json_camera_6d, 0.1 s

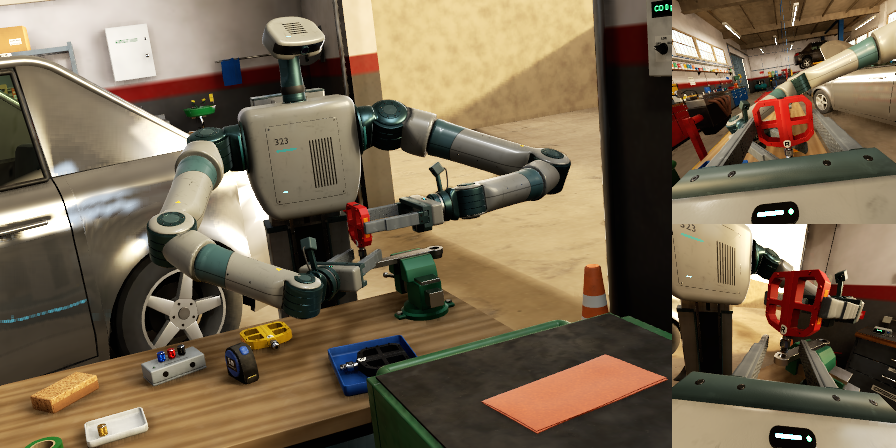R 59 69 1617, 47 -26 84, 87 0 -49, 56. L 54 -2 1597, -94 19 -27, -31 -18 94, 99. Base. Camera 1398, -13 -97 -22
{"right": {"position": [0.059, 0.069, 1.617], "rotation": [-0.132, -0.965, -0.225, 0.872, -0.005, -0.489], "gripper": 0.056}, "left": {"position": [0.054, -0.002, 1.597], "rotation": [-0.131, -0.965, -0.225, -0.306, -0.176, 0.935], "gripper": 0.099}, "base": [0.000, 0.000, 0.000]}

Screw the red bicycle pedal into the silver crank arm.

{"right": {"position": [0.058, 0.069, 1.616], "rotation": [-0.132, -0.965, -0.225, 0.872, -0.005, -0.490], "gripper": 0.056}, "left": {"position": [0.052, -0.002, 1.598], "rotation": [-0.130, -0.966, -0.225, -0.306, -0.176, 0.935], "gripper": 0.089}, "base": [0.000, 0.000, 0.000]}
